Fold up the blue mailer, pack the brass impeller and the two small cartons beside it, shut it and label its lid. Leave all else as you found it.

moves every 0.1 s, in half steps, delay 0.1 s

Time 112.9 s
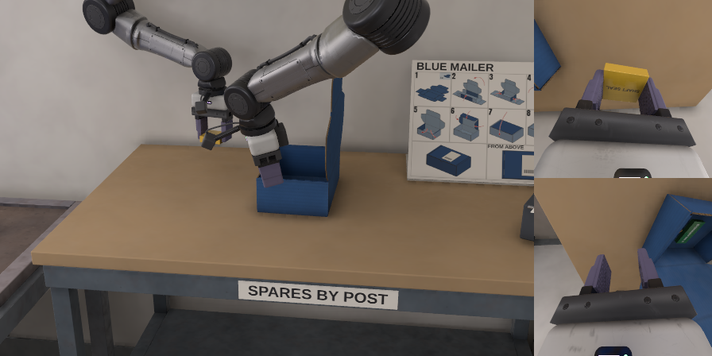C521 R500621573520596519484484597044e543535518 L469629661500600500407500538054e400556701

L624490457500488500500
L625496460500488500500
L625498460501488498500
L623500459501488498500
L621500460500488500500
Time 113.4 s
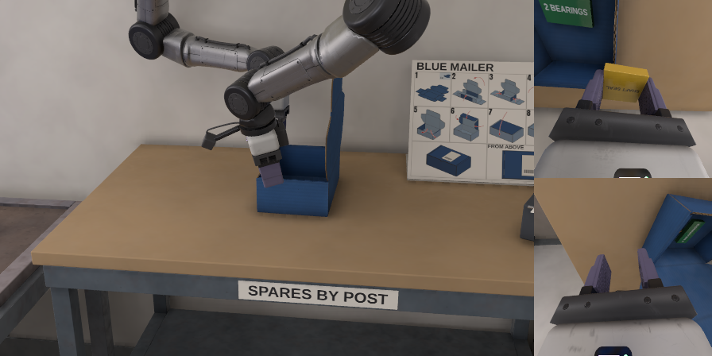C521 R500621573520596519484484597044e543535518 L502627650500600500404500528054e429570692

L601500467500490500500
L573498477500494500500
L535500489
L513500498
hold
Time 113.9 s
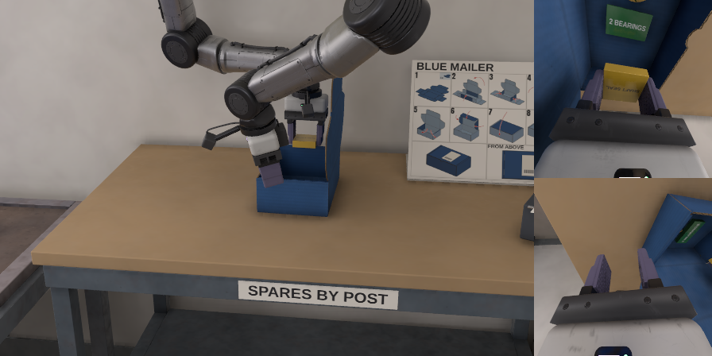C521 R500621573520596519484484597044e543535518 L521627644499600500402499522054e450574683

hold
hold
L500522500
L500546500
L498576499
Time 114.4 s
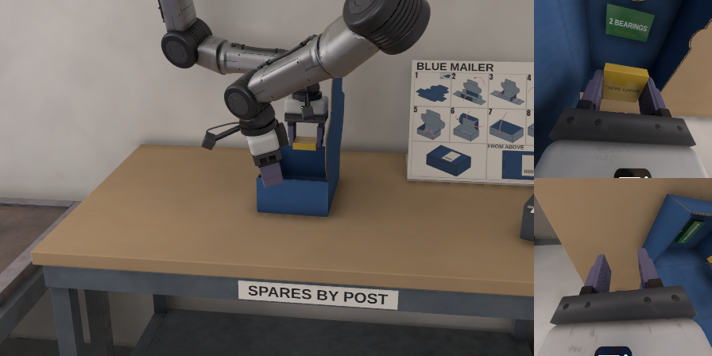C521 R500621573520596520484484597044e543535518 L521630645499600500402499522054e450574683

L498592499
L498586499
L500566500
L500542500
L499526502500500500517
